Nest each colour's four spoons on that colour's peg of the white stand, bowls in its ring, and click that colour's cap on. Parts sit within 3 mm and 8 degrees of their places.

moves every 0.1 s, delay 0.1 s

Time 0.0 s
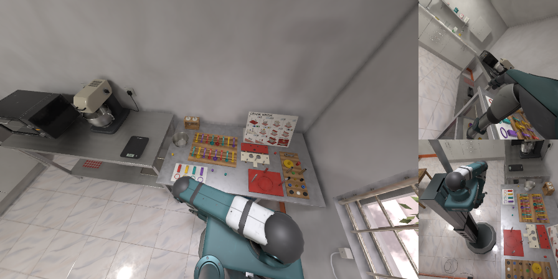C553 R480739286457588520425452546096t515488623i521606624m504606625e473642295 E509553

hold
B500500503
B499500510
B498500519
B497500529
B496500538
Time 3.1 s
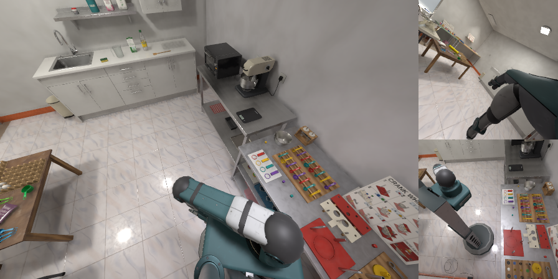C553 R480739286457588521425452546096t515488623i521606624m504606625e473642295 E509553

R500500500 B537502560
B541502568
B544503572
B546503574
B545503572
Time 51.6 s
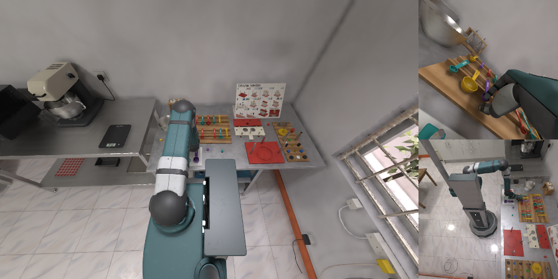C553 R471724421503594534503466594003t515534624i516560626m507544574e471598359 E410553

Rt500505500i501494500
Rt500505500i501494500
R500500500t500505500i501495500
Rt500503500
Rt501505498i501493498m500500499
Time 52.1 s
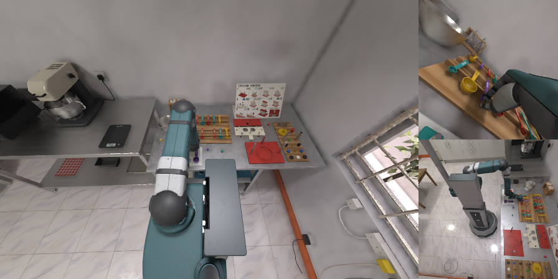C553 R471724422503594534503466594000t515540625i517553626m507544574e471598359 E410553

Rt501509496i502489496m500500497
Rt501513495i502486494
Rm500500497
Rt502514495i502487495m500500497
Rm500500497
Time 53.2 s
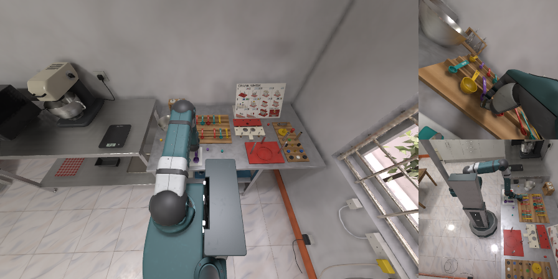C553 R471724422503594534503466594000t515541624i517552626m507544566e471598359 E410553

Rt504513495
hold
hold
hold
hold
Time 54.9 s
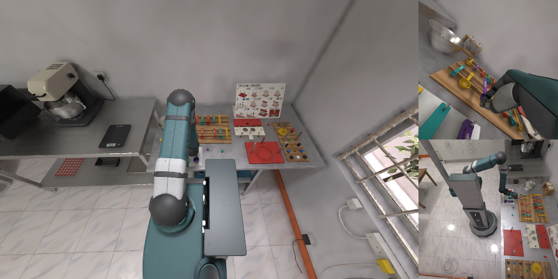C553 R472711399503594533506467594000t516541624i517552626m507544565e472582354 E410553

R503499453499502500500
R503499453498502501500
R503499453498502500500
R503500457499502500500
R501500473
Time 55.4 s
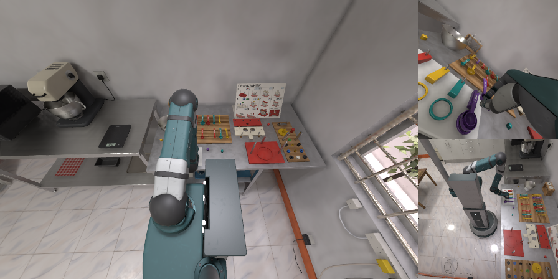C553 R474710374504595531510469594000t516541624i517552626m507544565e475584354 E410553

hold
hold
hold
R502508500499501500500
R502514501498501501500
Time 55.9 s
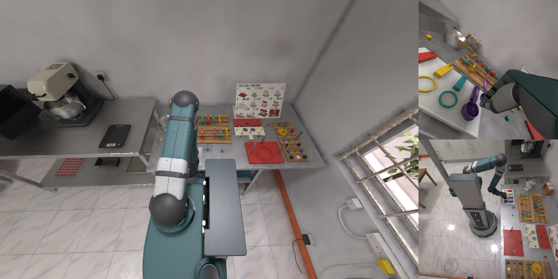C553 R474711372504595530511469595000t516541624i517552626m507544565e476586355 E410553

R501513501
R501508500
R501508499
R500509500
R500509500
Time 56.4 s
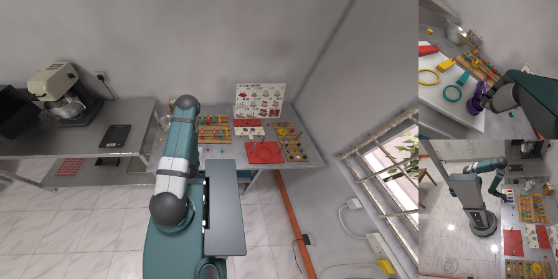C553 R474717372503596529512471595000t516541624i517552626m507544565e476592357 E410553

R500507500
R500504500
hold
hold
R500500500t502510496i502490496
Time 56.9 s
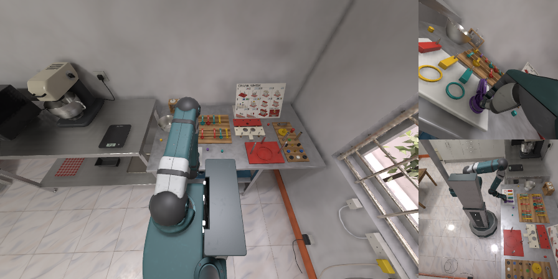C553 R474719372503596529511471595000t516541624i517552626m507544565e476594358 E410553

Rt500503499i500496499
Rt500498500i500502500
Rt500496500i499504500
Rt500494500i499507500
Rt500493500i498511499m500500504
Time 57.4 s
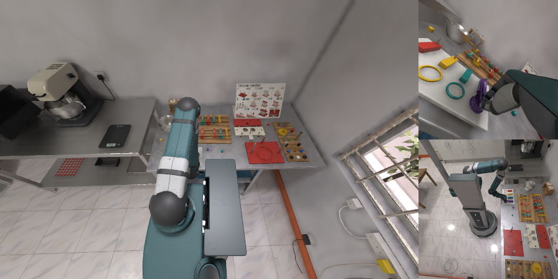C553 R474719372503596529511471595000t516537624i517553626m507544565e476594358 E410553

Rt500493500i498512499m500500506
Rt499493500i499505498m500500506
Rt499493501m500500502
Rt499500500i500498500m500500502
Rt500503500m500500502
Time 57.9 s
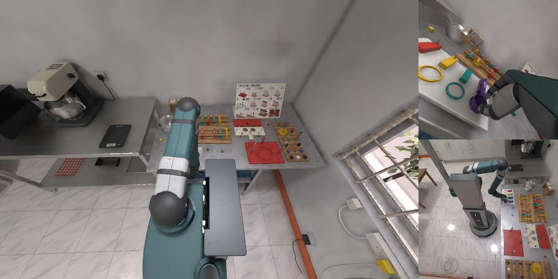C553 R474719372503596529511471595008t515529624i516561625m507544571e476594358 E410553

hold
Rm499500502
hold
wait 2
R500493500
R500486502
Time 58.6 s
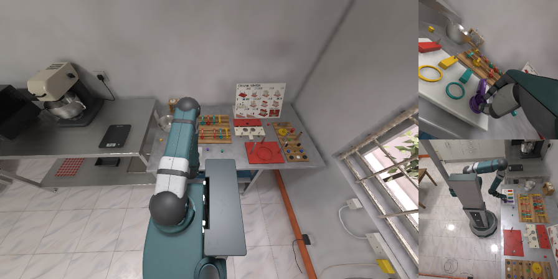C553 R474719372503596529511471595004t515533624i516560625m506543574e476592357 E410553

R498480514500499500500
R495478529501498501500
R492486542502498501500
R490496550502497501500
R490501552502497501500
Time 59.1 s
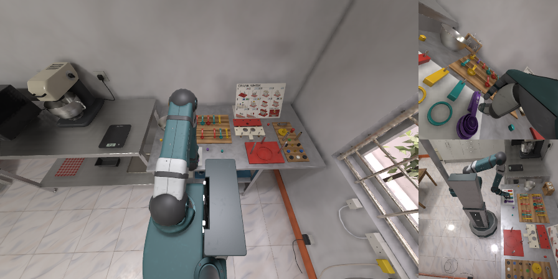C553 R472710386501595531509469595004t515533624i516560625m506543574e472582354 E410553

R490501553503498501500
R490501553503498501500
R490502552503498500500
R490502552503497500500
R490502552503498500500
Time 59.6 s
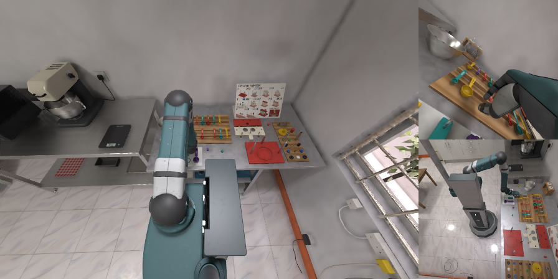C553 R467712415499594535505465593004t515533624i516560625m506543574e468586356 E410553

R490502553503498500500
R490502553503498500500
R490501552503498499500
R490502552503498499500
R490502552503498500500
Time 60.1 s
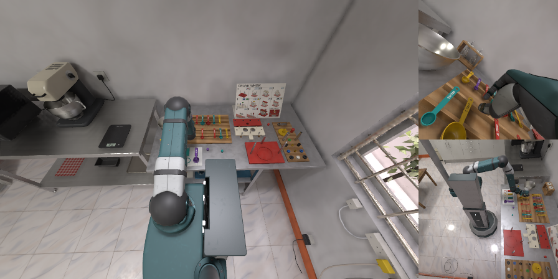C553 R461712445498592539501461592004t515533624i516560625m506543574e466598359 E410553

R491502549
R494501530502499500500
R498500509
hold
hold
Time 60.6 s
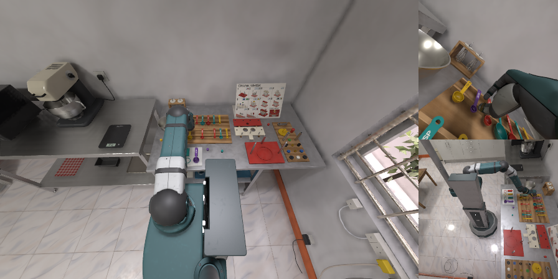C553 R458713461498591542499458591004t515533624i516560625m506544574e464606361 E410553

hold
hold
hold
R500501500
hold
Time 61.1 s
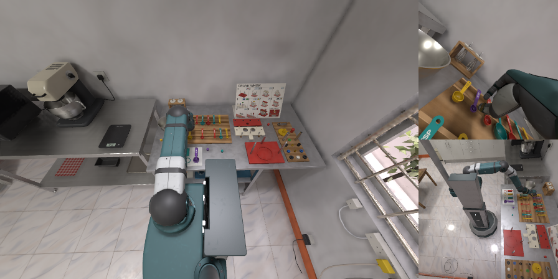C553 R458713461498591542500458591004t515533624i516560625m506544574e464607361 E410553

hold
hold
R500514500
R500526500
R500523500
R500513500
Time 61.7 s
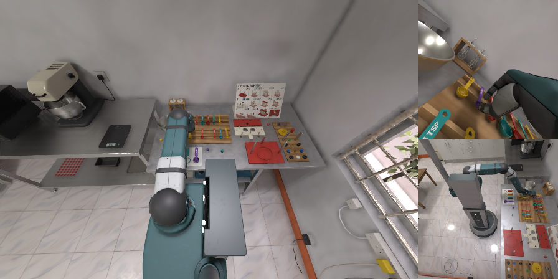C553 R458720461498591542500458591004t515533624i516560625m506544574e464614361 E410553

R501508499
R501506499
R500505500
R500504500
hold
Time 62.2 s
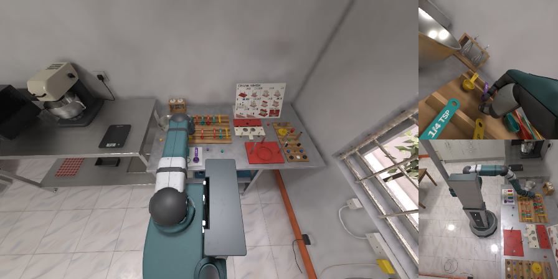C553 R458724461498591542500458591004t515533624i516560625m506544574e464618361 E410553

hold
hold
hold
hold
R500499500
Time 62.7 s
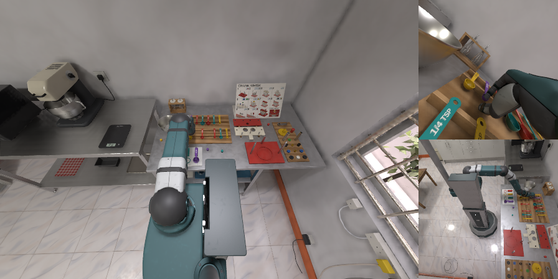C553 R458725461498591542500458591004t515533624i516560625m506544574e465618361 E410553

hold
hold
hold
R500499502t500504500i500497500
R500498503
R500498502t500504500i500497500
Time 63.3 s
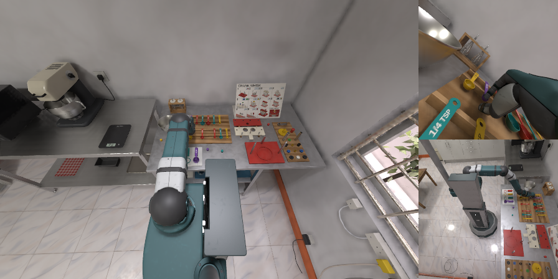C553 R458724462498591542500458591002t515535624i516559625m506544574e465618361 E410553

R500499501t500504500i500496500
Rt500504500
Rt500504500i501496500
Rt500504500i501496500
hold
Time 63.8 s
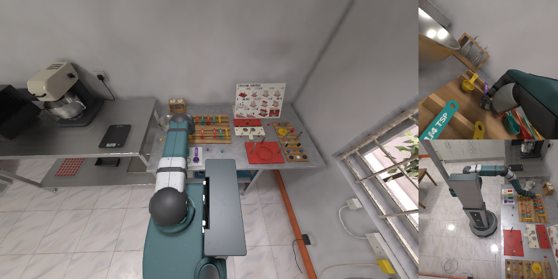C553 R458724462498591542500458591000t515540624i516555625m506544574e465618361 E410553

Rt500504498i500496498m500500499
Rt501509496i501491496m501500497
Rt501512495i502488495
Ri502489496m500500497
Rm500500497
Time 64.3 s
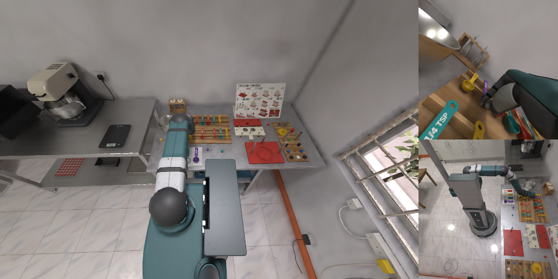C553 R458724462498591542500458591000t515542624i517553625m507544572e465618361 E410553

Rm500500497
Rm500500497
Rt503511496m500500497
hold
Rm500500499
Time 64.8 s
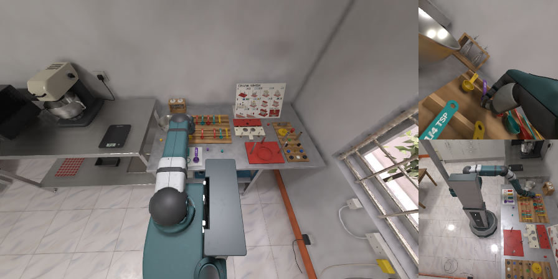C553 R458724462498591542500458591000t516542624i517553625m506544567e465618361 E410553

hold
hold
hold
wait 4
R500496500
R500491500
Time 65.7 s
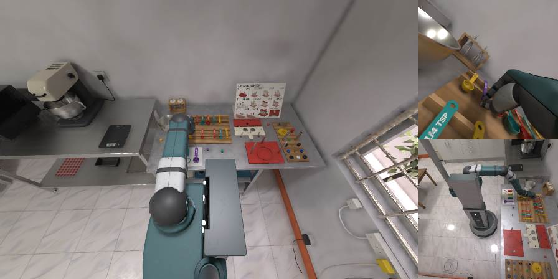C553 R458723462498591542500458591000t516541624i517553625m506544567e465617361 E410553

R500482499
R500476495
R502476480
R504480463499501500500
R505487453
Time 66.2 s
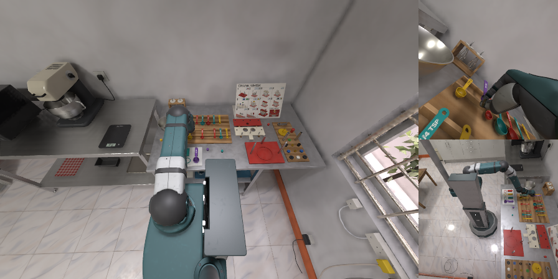C553 R459712453498591542500458591000t516542624i517553625m506544567e465601360 E410553

R505495449499501500500
R506500448
R506501448499501500500
R506500448499501501500
R506499448499501501500
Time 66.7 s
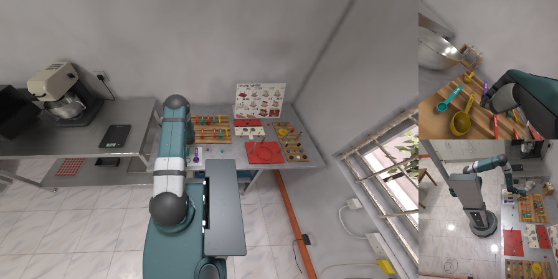C553 R462711425498591541502459591000t516542624i517553625m506544567e466589357 E410553

R506500448499501500500
R506501448499501500500
R506500448499501500500
R506500447499501500500
R506500448499501500500
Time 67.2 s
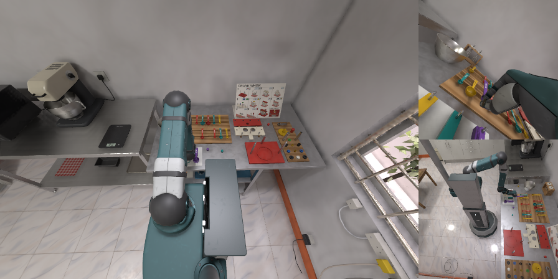C553 R465710397499591540504460591000t516542624i517553625m506544567e468585355 E410553

R506500448499501500500
R506500448499502499500
R505500451
R503501470
R501501490
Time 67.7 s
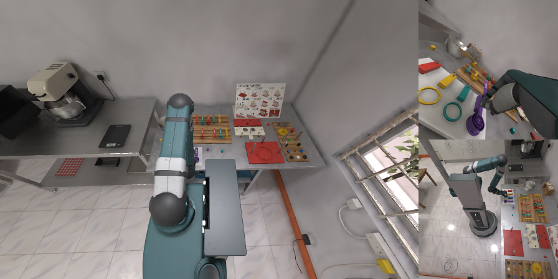C553 R467709372501592540506460592000t516542624i517553625m506544567e470590357 E410553

R501501499499500500500
hold
hold
B499500500
B492500501
